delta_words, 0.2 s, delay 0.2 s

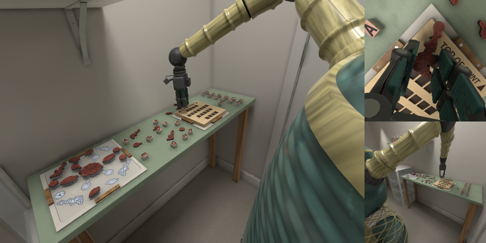R -27 367 823, 2 100 0, 28 0 96, 28. Base. Camera 453, -4 51 86, 100 8 0

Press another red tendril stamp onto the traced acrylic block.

R left 78 up 1 near 63 ccw 3 close 28 B500500500
